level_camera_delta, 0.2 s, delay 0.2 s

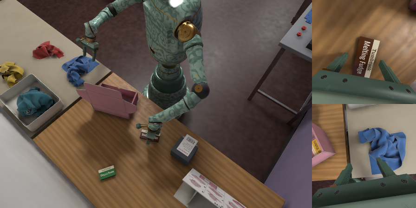R -461 1181 1059, -24 91 -35, -82 0 57, 72. L -39 1307 537, -15 99 4, 24 0 97, 93. Base. Camera 1334, 0 86 50, 100 0 0

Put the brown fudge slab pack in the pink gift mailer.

R500500500 L499509500500500500500 B500500500
